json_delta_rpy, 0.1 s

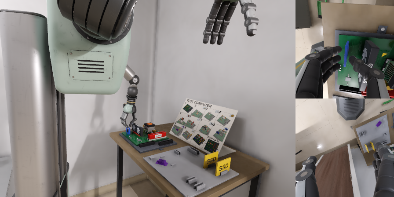R 386 -142 574, 0 0 -100, 0 100 0, 126, tips 0 -75 145, 23 74 147, 0 74 147, -23 74 147. L 214 612 81, -10 -5 -99, 93 34 -12, 16, tips 0 18 145, 23 -16 146, 0 -16 147, -23 -16 146. Base. Camera 91 -561 482, 21 96 -18, 98 -20 5

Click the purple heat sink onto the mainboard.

{"left": {"position": {"x": -0.1, "y": 0.3, "z": 10.9}}}
